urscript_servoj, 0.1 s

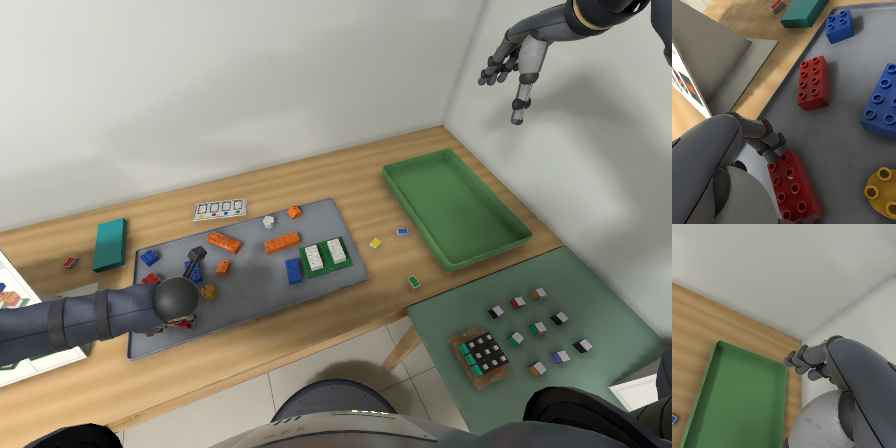R joints 78 57 -43 109 -112 101 -141, 532 -299 433, 0 0 -100, 100 0 0, 96, tips 15 -12 123, 21 106 124, 4 106 125, -13 107 122, -28 104 102. L joints 47 63 -92 122 30 -100 149, 348 351 24, 0 0 -100, -20 -98 0, 58, tips 15 -10 124, 23 -83 125, 6 -84 125, -10 -40 63, -21 -39 57. Torso joints 713. Camera 123 -5 665, 59 -4 -81, -7 -100 0
servoj([1.3674, 0.9974, -0.7515, 1.9053, -1.9535, 1.7546, -2.4524]) # right
rq_move(0) # right
set_thumb([0.015, -0.012, 0.123]) # right
set_index([0.021, 0.106, 0.124]) # right
set_middle([0.004, 0.106, 0.125]) # right
set_ring([-0.013, 0.107, 0.122]) # right
set_little([-0.028, 0.104, 0.102]) # right
servoj([0.8121, 1.0938, -1.6072, 2.1304, 0.5169, -1.7384, 2.5982]) # left
rq_move(100) # left
set_thumb([0.015, -0.010, 0.124]) # left
set_index([0.023, -0.083, 0.125]) # left
set_middle([0.006, -0.084, 0.125]) # left
set_ring([-0.010, -0.040, 0.063]) # left
set_little([-0.021, -0.039, 0.057]) # left
set_torso([0.713])

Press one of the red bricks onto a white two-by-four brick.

rq_move(140) # left
set_thumb([0.017, -0.036, 0.120]) # left
set_index([0.023, -0.068, 0.124]) # left
set_middle([0.005, -0.070, 0.123]) # left
set_ring([-0.010, -0.040, 0.060]) # left
set_little([-0.020, -0.039, 0.055]) # left
